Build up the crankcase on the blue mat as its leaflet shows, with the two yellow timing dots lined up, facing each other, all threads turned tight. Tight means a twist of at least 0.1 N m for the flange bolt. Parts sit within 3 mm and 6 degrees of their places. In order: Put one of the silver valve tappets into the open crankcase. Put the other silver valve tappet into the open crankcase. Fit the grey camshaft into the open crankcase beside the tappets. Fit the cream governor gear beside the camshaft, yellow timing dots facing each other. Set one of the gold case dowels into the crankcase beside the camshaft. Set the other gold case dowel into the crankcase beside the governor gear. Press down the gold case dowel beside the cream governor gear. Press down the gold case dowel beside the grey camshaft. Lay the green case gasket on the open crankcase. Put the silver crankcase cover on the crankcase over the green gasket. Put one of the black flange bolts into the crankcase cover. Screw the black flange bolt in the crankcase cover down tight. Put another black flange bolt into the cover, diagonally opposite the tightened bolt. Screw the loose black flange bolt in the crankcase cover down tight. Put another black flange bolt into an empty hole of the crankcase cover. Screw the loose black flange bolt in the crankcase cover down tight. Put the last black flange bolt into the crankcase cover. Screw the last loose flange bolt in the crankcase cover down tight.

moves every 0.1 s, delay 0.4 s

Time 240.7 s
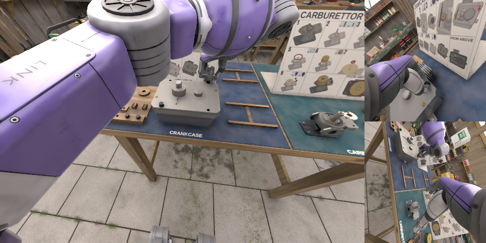C551 R604527276536591523446500584096t515488623i521606624m504606625r487607622e597485173 L526561349495600502588506452002t515466624i516441626m507456572r490460564e485516299

L498500500499560499500t501484494i502516493m500500497e436497507
L499500500499560499500m500500497r500499497
L498500500500560499500t500484494i503516494m500500497
L498500501500556499500m500500497r500499498e455511498
Re500500500 L498499501500552499500e468506496
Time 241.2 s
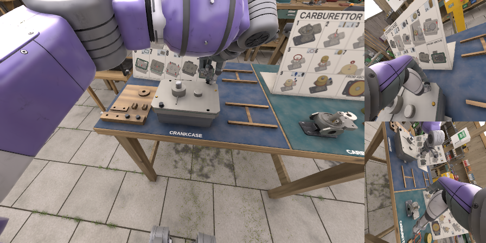C551 R604527276535591523446500584096t515488623i521606624m504606625r487607622e597485173 L526562350497600505536505407001t516466624i517443625m507456568r490460560e462513305

L499500502500547499500
L499500502500546499500t499485495m500499499r500499499
L499499503500545500500
L499500503499544500500e517517505
L500500503499546499500
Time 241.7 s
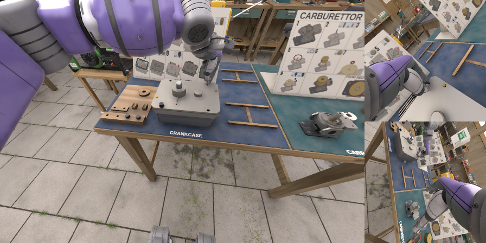C551 R604527276535591523446500584096t515488623i521606624m504606625r487607622e598485173 L526562349502600504438504422001t517465624i517443626m507456564r490459557e437516305

L500499502499544499500
L500500501500535499500
L500500501500523500500
L500500501500517500500
L500500502499516500500
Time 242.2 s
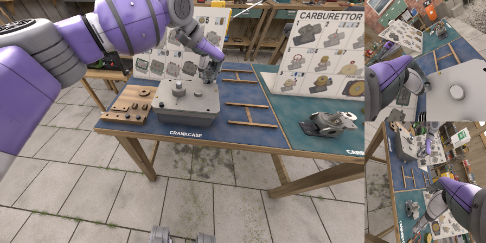C551 R604527276536591523446500584096t515488623i521606624m504606625r487607622e598485173 L526562350504600500400504493001t517466624i517443626m507455563r490458556e441525307

L500500502499516500500
L501500501500516501500
L501500502500516501500
L500500501500513500500t497485494r500499500
hold
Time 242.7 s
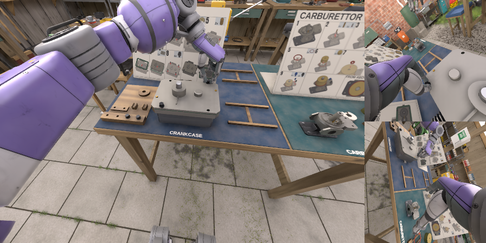C551 R604527276536591523446500584096t515488623i521606624m504606625r487607622e598485173 L526562350505600498408505538001t517465624i517443626m507455563r490458556e457526307

L500500500
hold
hold
L500500500500500500500
hold
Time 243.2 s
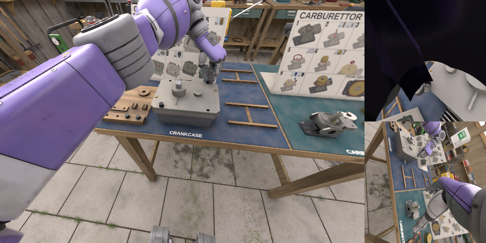C551 R604527276536591523446500584096t515488623i521606624m504606625r487607622e597485173 L526562350504600497419505558001t516465624i517443626m507455563r490457556e475522304

hold
hold
L501500501500499500500t499490497i501512496
L501499501500498501500t500498499i500503499
L500499501500495501500t500501500i500499500
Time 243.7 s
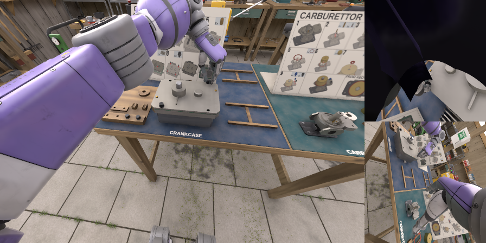C551 R604527276536591523446500584096t515488623i521606624m504606625r487607622e598485173 L526562350504600497419505558001t516465623i517443626m507455563r490457556e474522304

L500499501500492500500t500501500i500499500
L499499501499486500500t500501500i500498500
L500499500499478500500t500502500i500498500
L500500500500468500500t500503500i500497500
L499500499500460499500t500502500
L499500499500456499500i500497499m500500502r500501502
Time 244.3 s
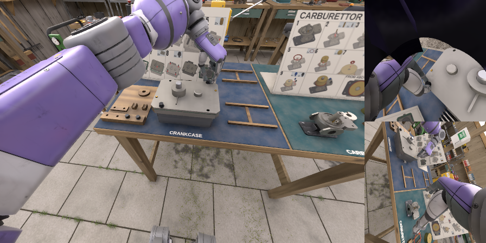C551 R604527276535591523446500584096t515488623i521606624m504606625r487607622e598485173 L526562350504600498415504553004t516467624i516441626m507455563r490457556e468524305

L500500499500455499500i499498499m500500504r500502506
L501500498500454499500m500501504r500503507
L501500498500454499500t500501501m500501507r500502506e484478496
L501500499500455499500m499500505r500501504e496472497
L501499499500453500500r500500503
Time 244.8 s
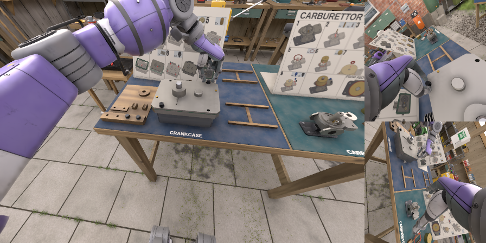C551 R604527276535591523446500584096t515488623i521606624m504606625r487607622e598485173 L526561350504600500400504496008t515469624i516437626m507455563r490457556e443527307

L501499499500451500500m500500502
L501500500500448500500m500500502
L501500501500446500500m500500502e543488502
L501501500501445500500m500500502
L501500500501448501500
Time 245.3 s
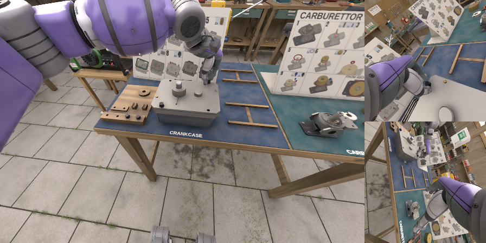C551 R604527276536591523446500584096t515488623i521606624m504606625r487607622e598485173 L526562349502600504436504423010t515470625i515435625m506456571r490460565e437517305

L500501499500463501500e540499497
L500501499499484501500m500500501
L499500499
hold
L500500500500500500500t500498500
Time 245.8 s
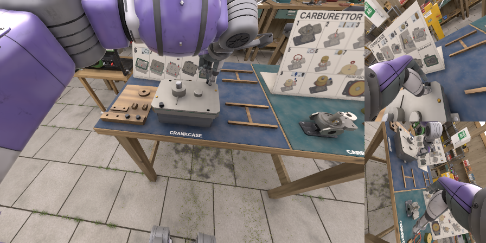C551 R604527276536591523446500584096t515488623i521606624m504606625r487607622e598485173 L526561350499600506526506403009t515470625i515435625m506456573r490460566e459512306

Lt500494500i500504500
L500500499
L500500499500501500500t500495500i500504500
Lt500500499i501504500
L500500500500502500500t500495498i501504499
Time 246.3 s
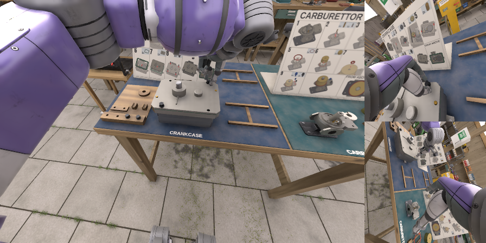C551 R604527276536591523446500584096t515488623i521606624m504606625r487607622e598485173 L526562349497600505539505408009t515470625i515435625m506456574r490460566e463512305

Lt501488496i502510497m500500497r500500498
L500500500500502500500t501481494i502515494r500500497
L500500500500504500500m500500497
L499500500500510500500i502515494m500500497r500500497
L499500500500517500500t501487496i502511496m500500497r500500497
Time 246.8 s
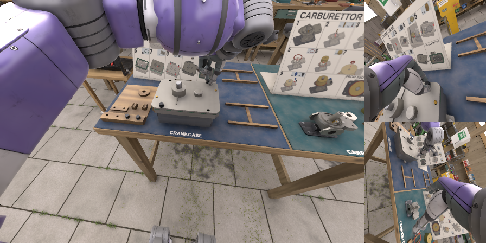C551 R604527276536591523446500584096t515488623i521606624m504606625r487607622e598485173 L526562349497600505537506407004t515467624i516439626m506456574r490460566e463512305

L499500501499530500500t501486495m500500497
L499500501499545500500t501484495i502513496m500500497r500500497e456504501
L498501501500552499500t501483494i502514495m500500497
L498501501500554499500m500500497r500499497e455510497
L499500501500552499500t499484494m500500497
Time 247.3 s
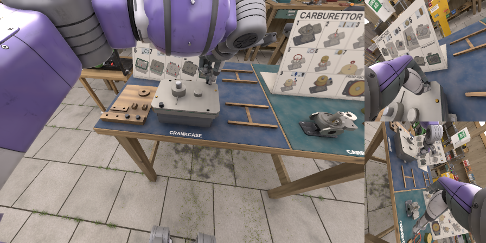C551 R604527276535591523446500584096t515488623i521606624m504606625r487607622e597485173 L526562349498600505527506404001t516465624i516441625m507456570r490460562e458512306

L499500501500549499500m500500497
L499500502500547499500r500499499
L500500502500545500500
L501500502500546500500
L501500502499550499500t497484494m500499499r500499499
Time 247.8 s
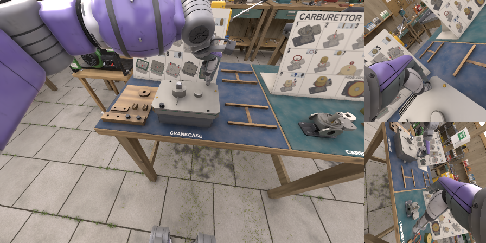C551 R604528276536591523446500584096t515488623i521606624m504606625r487607622e598485173 L526562349502600504447505415000t518464624i516441625m507456566r490459558e438517305

L501500502499550499500
L501500501500539499500
L501500500500528499500
L501500500500520500500
L502500501500519501500
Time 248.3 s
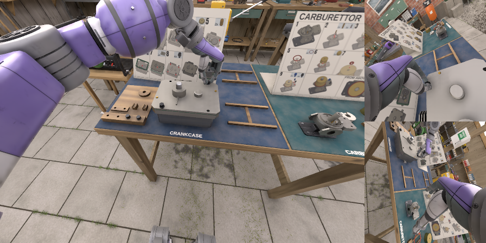C551 R604528276536591523446500584096t515488623i521606624m504606625r487607622e598486173 L525562350504600500400504494000t518464624i516441625m507456563r490458556e442527307

L502500501500519501500
L502500500500517500500
L501500499500510500500
hold
L501500500500501500500
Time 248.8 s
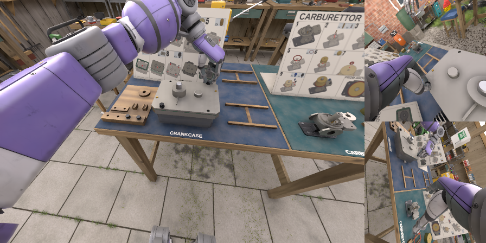C551 R604528276536591523446500584096t515488623i521606624m504606625r487607622e598485173 L526562350504600498411505545001t517464624i516441625m507455563r490457556e462526307

hold
hold
L502499500500499500500t498489496i502510496
L502499500500498500500t499497499i500503499
L501499500500496500500t500501500i500499500
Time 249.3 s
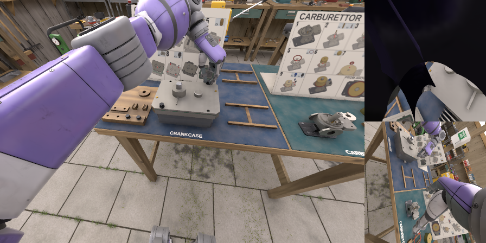C551 R604528276536591523446500584096t515488623i521606624m504606625r487607622e598485173 L526562350504600497419505558001t517464624i516441625m507455563r490457556e474523304

L501499500500493500500t500501500i500498500
L501499500500486500500t500501500i500498500e463506507
L500500500500478500500t500501500i500497500
L499500499500468500500t500501499i500499500
L500499499500461499500
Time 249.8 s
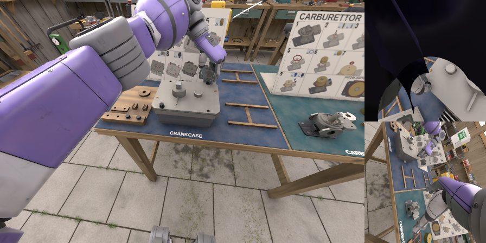C551 R604528276536591523446500584096t515488623i521606624m504606625r487607622e598485173 L526562350504600497418505557002t517465624i516441625m507455563r490457556e471524305

L500500499500457499500e450495495
L500500499500455499500
L500499498500455499500t500502500i500499500m500500502r500501502
L501499498500456499500t499502501m500503504r500501505
L501499499500455499500i499498501m500500505r500501505e497469495
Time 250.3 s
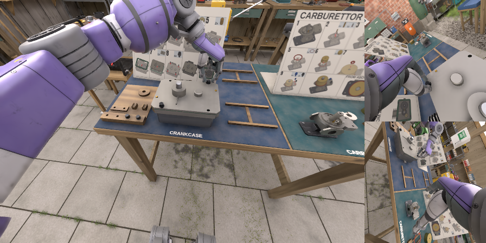C551 R604527276536591523446500584096t515488623i521606624m504606625r487607622e598485173 L526561350504600500401504512006t517468624i516438625m507455563r490457556e447526307

L501500499500454499500m500502505r500501505
L501500499500452500500t499500500m499500507r500501505
L501500500500449500500r500501505e532483501
L501500501500447500500m499499504
L501500501501445500500m500500502e551492500
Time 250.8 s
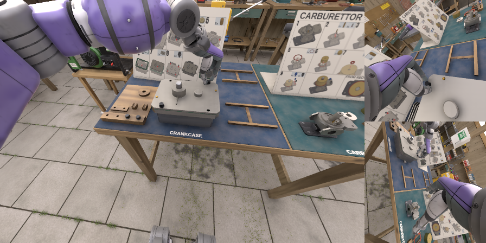C551 R604527276536591523446500584096t515488623i521606624m504606625r487607622e598485173 L525561349503600503423504436008t516470624i516437625m507457566r490458560e435515304

L501501500500445501500m500500502
L501500499500454501500e549499495
L501501498500475501500
hold
L499500499
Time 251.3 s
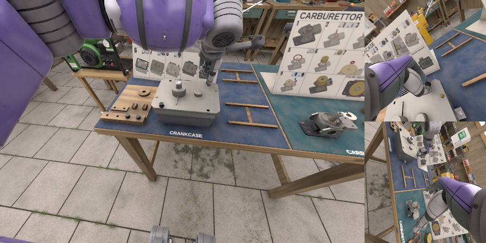C551 R604527276536591523446500584096t515488623i521606624m504606625r487607622e598485173 L525562350500600505505505400009t515470624i515436626m506457573r490459566e453507305

hold
Lt500495500i501506500
L500501500
Li501507500
L500501500500501500500t500499500i500503499
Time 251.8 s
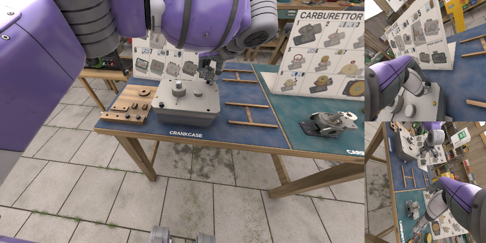C551 R604527276536591523446500584096t515488623i521606624m504606625r487607622e598485173 L525561349497600505545506411008t515470624i515436626m506457574r490459566e466506303

L500501500500502500500t500493498i501509497m500500499r500500499
Lt501487495i502514494m500500497r500500497
L500500500500502500500t501482494i503518493
L500500500500503500500m500500497r500500497
L500500499500506499500m500500497r500500497
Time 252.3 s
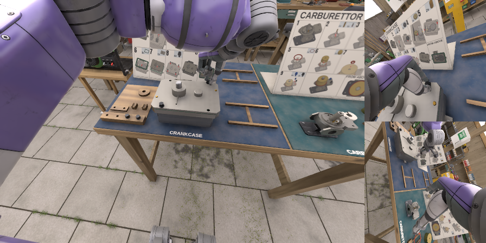C551 R604527276536591523446500584096t515488623i521606624m504606625r487607622e598485173 L525561349497600505545506411004t515467625i516440627m506457574r490459566e466507303

L500500500500513500500m500500497
L500500500499526500500m500500497r500500497
L499500500499541500500e458501503
L499500500500551499500m500500497r500499497
L499500500500555499500e450509499
